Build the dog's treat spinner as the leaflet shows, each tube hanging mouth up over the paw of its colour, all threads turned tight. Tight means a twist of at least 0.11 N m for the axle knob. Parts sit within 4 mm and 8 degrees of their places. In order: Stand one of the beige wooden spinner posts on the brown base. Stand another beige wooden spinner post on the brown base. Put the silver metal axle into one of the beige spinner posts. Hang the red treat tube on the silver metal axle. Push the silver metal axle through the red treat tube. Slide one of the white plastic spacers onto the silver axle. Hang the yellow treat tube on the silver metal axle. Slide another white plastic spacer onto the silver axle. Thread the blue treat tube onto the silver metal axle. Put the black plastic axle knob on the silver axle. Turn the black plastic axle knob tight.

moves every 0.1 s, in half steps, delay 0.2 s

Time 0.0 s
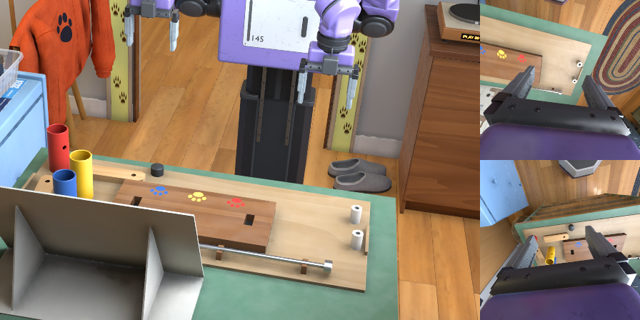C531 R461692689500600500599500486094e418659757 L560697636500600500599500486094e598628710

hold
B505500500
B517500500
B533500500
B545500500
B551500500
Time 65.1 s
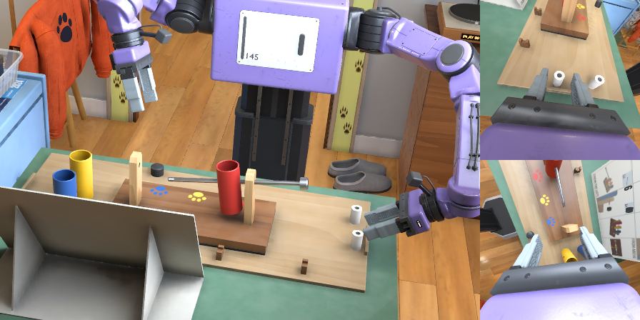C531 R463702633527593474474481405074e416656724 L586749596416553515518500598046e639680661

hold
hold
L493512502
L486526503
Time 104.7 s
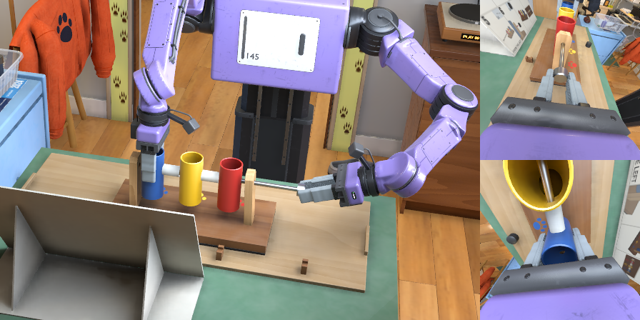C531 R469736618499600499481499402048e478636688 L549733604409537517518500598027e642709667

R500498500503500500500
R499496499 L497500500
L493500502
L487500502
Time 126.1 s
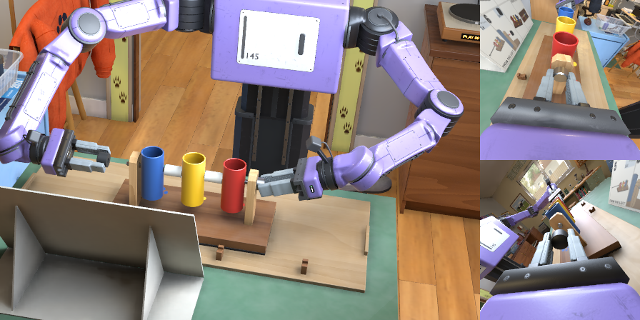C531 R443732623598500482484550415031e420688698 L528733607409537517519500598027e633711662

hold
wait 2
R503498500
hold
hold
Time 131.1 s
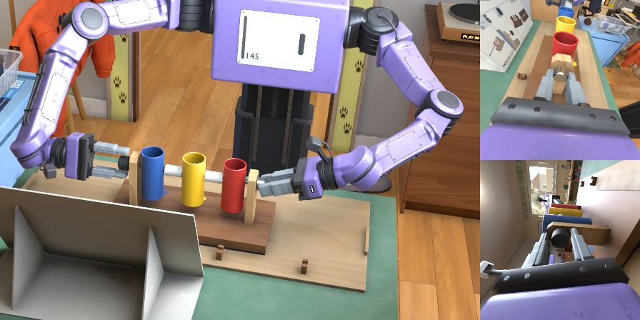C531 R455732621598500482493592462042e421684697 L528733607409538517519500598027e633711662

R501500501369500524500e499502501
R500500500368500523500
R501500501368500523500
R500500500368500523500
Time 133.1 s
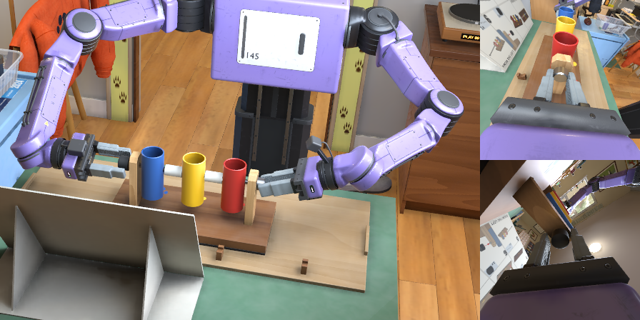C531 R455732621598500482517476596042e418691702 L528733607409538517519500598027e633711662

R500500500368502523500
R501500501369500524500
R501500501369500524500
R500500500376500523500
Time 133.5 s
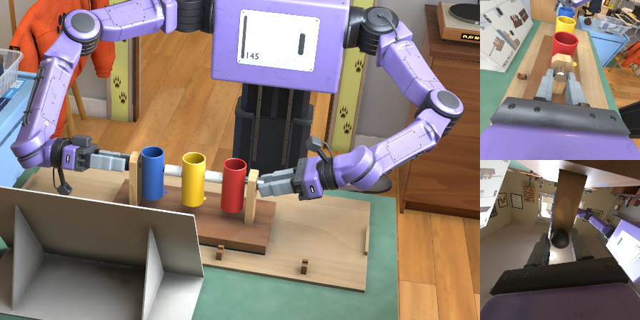C531 R455732620598499482516555582042e417692703 L528733607409538517519500598027e633711662

R500498500413500516500
hold
hold
R500500500497500500500
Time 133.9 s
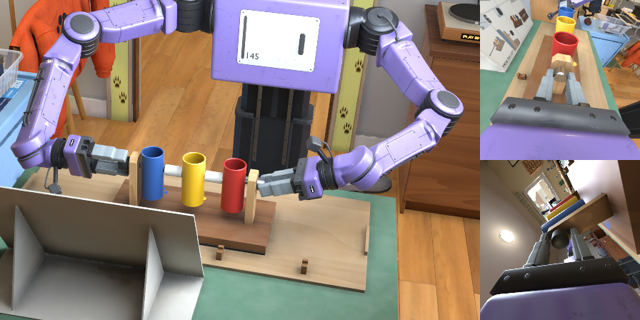C531 R455732620598500482506595531042e417694703 L528733607409538517519500598027e633711662

hold
hold
R500500500500500500481
hold
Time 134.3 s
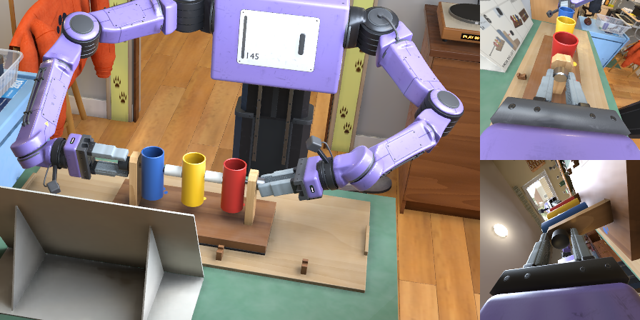C531 R455732620598500482505596528042e417694703 L528733607409538517519500598027e633711662

hold
hold
R501498501507500498500
R501498501545500491500
R501498501587500484500
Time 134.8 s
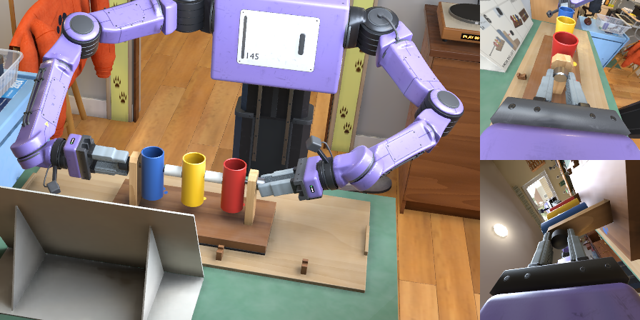C531 R455732620598500482505596528031e417694703 L528733607409538517519500598027e633711662

R500498500618500478500
R500498500630500477500
R501498501631500476500
R501498501631500476500
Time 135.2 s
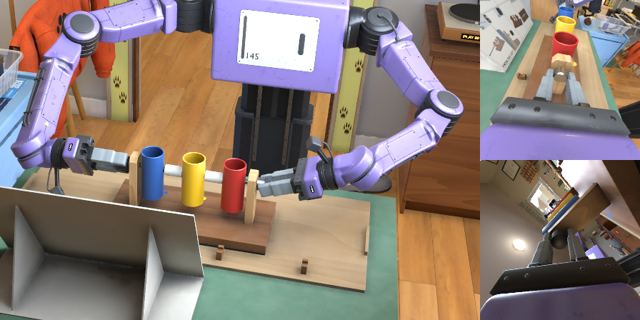C531 R455732620598500482514567572031e417692703 L528733607409538517519500598027e633711662

R501500501631498476500
R500498500631498476500
R500500500631498476500
R501498501631498476500
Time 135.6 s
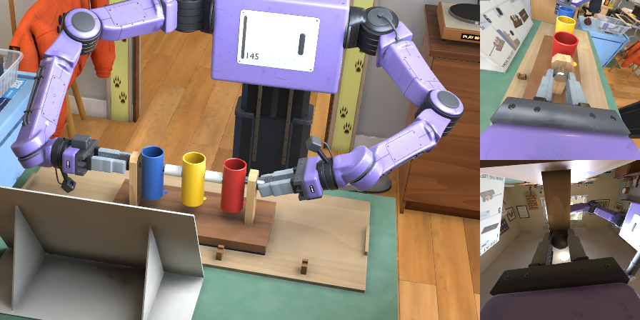C531 R455732620598500482518492598031e418690702 L528733607409538517518500598027e633711662

R501498501632500474500
R501498501632500474500
R500498500632498474500
R500500500632498474500
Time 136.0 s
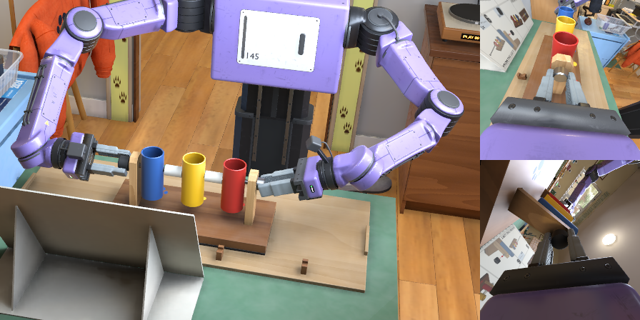C531 R455732620598500481512422561031e418689701 L528733607409538517518500598027e633711662

R500498500630498474500
R501498501630500474500
R501500501631500476500
R501500501632500474500
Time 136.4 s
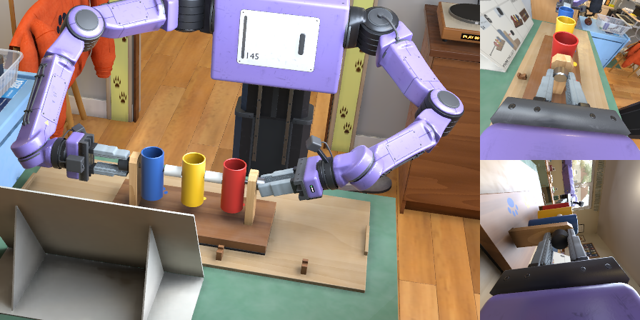C531 R455732620598500482498401485031e419687699 L528733607409538517518500598027e633711662

R500500500632500474500
R500500500632500474500
R500500500632500474500
R500500500632500474500
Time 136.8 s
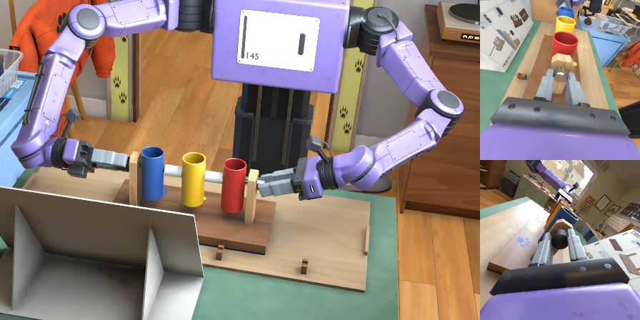C531 R455732621598500482485444419031e420686698 L528733607409538517518500598027e633711662

R500500500631500476500
R500500500631500476500
R500500500631500476500
R500500500631500476500e508490489
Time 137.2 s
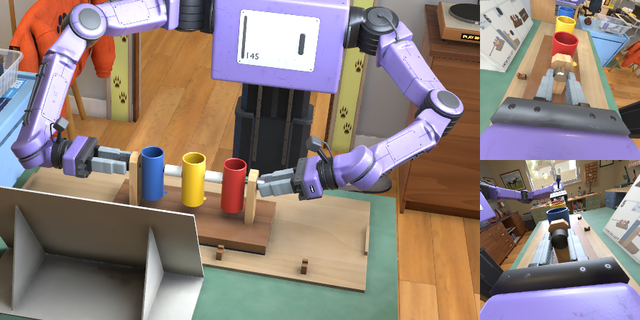C531 R455732620598500482482523404031e421685697 L528733607409538517519500598027e633711662

R500500500631500476500
R501500501624498477500
R501500501587498484500
R501500501545500491500
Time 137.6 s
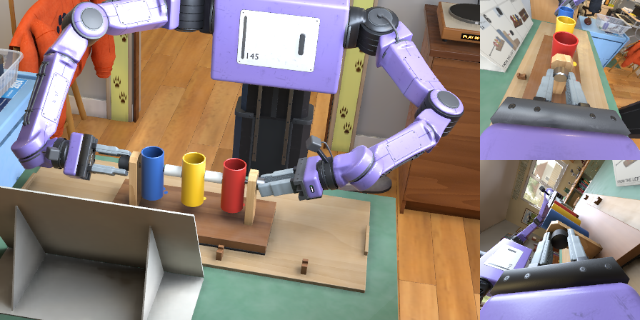C531 R455732620598500482491587451031e422683696 L528733607409538517519500598027e633711662

R500500500514500497500
hold
hold
R500500503500500500511
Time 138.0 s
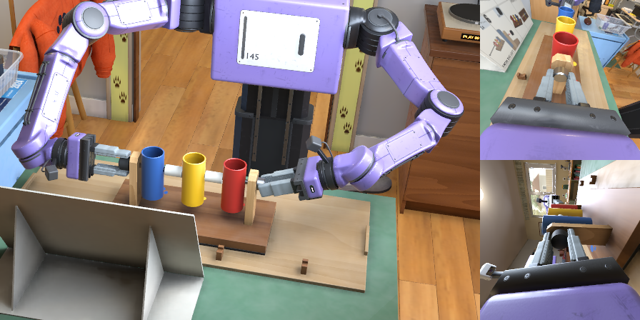C531 R455732620598500481496597478031e422683696 L528733607409538517519500598027e633711662

hold
hold
R500498500
R500498500492500500500
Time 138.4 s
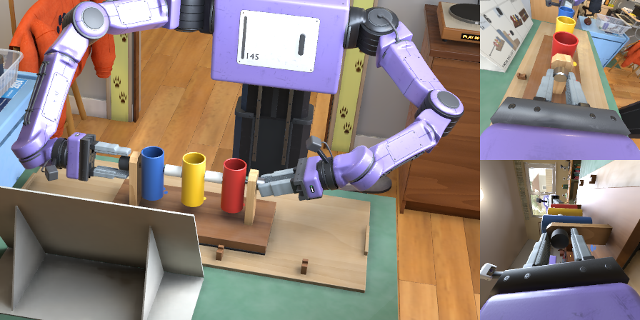C531 R455732621598500481496597478042e422683696 L528733607409538517519500598027e633711662

R500498500453500508500
R500500500413500516500
R500500500383500521500
R500500500372500524500
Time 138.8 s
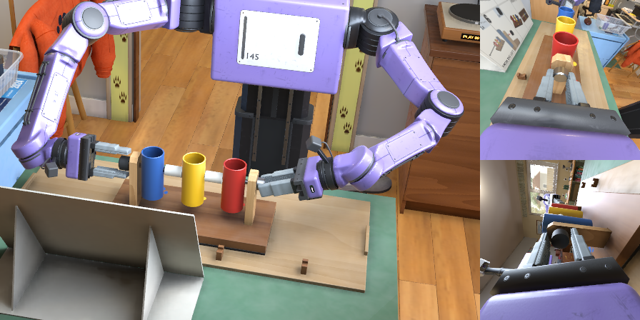C531 R455732621598500482492589455042e421684696 L528733607409538517519500598027e633711662

R500500500369500524500
R500498500369500524500
R501500501368500523500
R501500501368502523500
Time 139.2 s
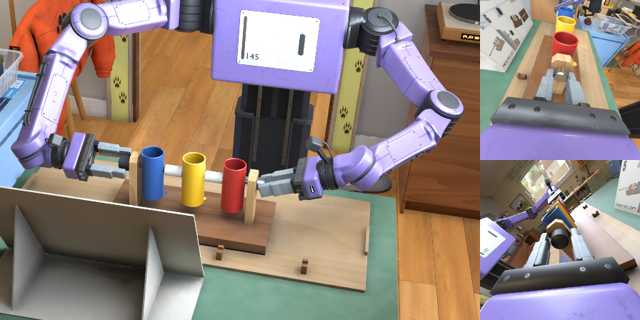C531 R455732620598500482483529406042e421685697 L528733607409538517519500598027e633711662

R501500501368502523500
R500498500369500524500e500502500
R500500500369500524500
R500498500369500524500
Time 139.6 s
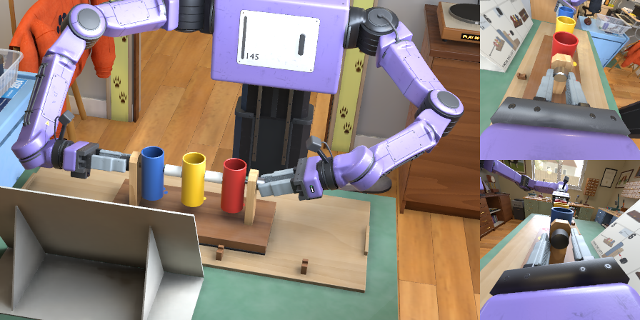C531 R455732621598499482484450415042e420686698 L528733607409538517519500598027e633711662

R500500500369502524500
R499500501369502524500
R499500501369500524500
R500498500369500524500
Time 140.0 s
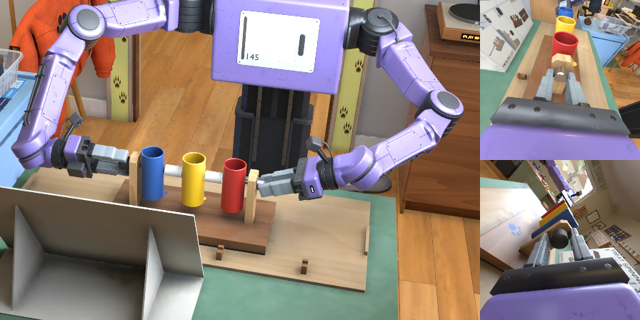C531 R455732620598500481495402478042e419687699 L528733607409538517519500598027e633711662

R500498500369500524500
R501500501369502524500
R501500501369502524500
R501500501369500524500
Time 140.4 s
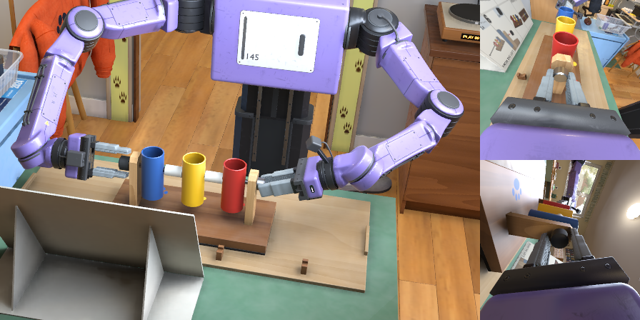C531 R455732620598500482510417555042e418689700 L528733607409538517519500598027e633711662

R500500500369500524500
R500500500369500524500
R500500500368502523500
R500500500368502523500
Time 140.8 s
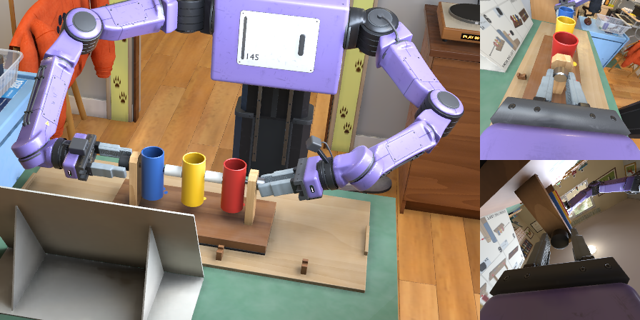C531 R456732620598500482518485597042e418691702 L528733607409538517519500598027e633711662

R500500500368502523500
R500500500369502524500
R500498500369502524500
R500500500376502523500
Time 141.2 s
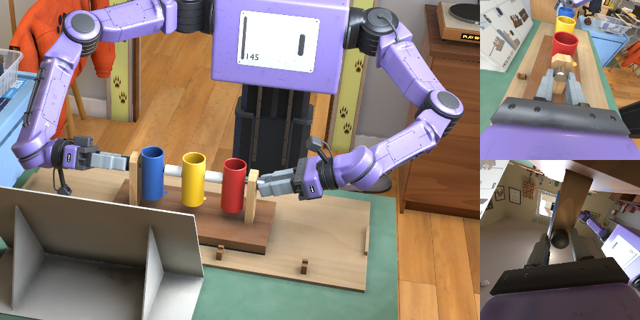C531 R455732620598499482515562577042e417693703 L528733607409538517519500598027e633711662

R500500500413500516500
hold
R501498501486500503500
R501498501
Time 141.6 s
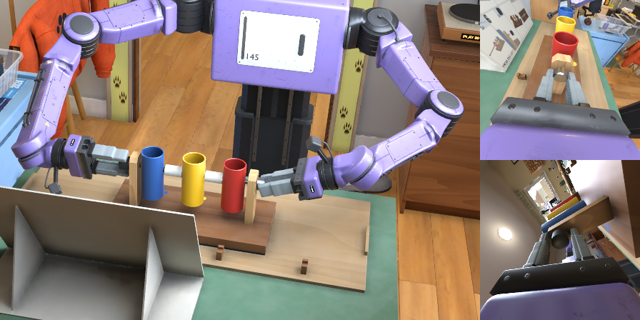C531 R455732620598499482506595530042e417694703 L528733607409538517519500598027e633711662

hold
hold
R500500500500500500481
hold
hold
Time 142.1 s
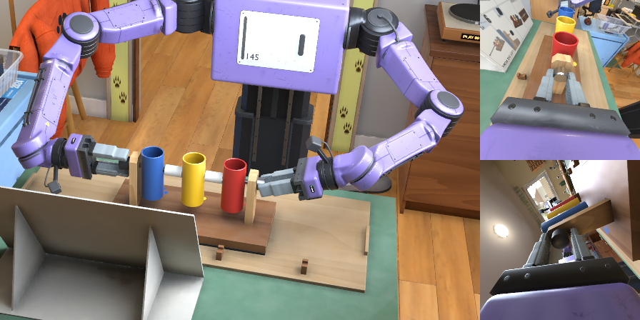C531 R456732620598499482506596529042e417694704 L528733607409538517519500598027e633711662

hold
R500498500508500500500
R500498500547500492500
R500500500587500484500
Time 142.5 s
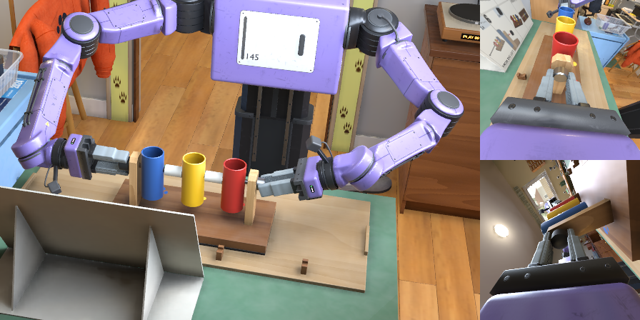C531 R456732620598499482506595529031e417694704 L528733607409538517519500598027e633711662

R500500500617500479500
R500498500628500476500
R501498501631498476500
R501500501631498476500
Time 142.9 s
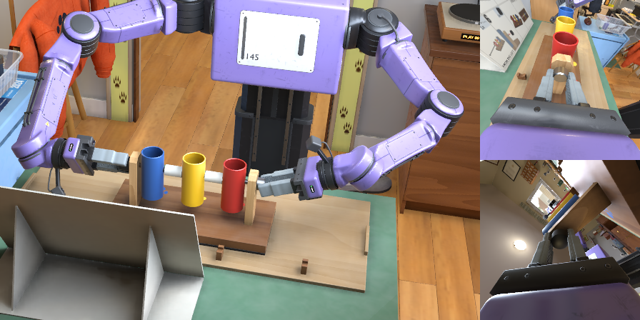C531 R456732620598500482514567573031e417692703 L528733607409538517519500598027e633711662

R501498501631498476500
R501498501631498476500
R501498501631498476500
R500500500632498474500
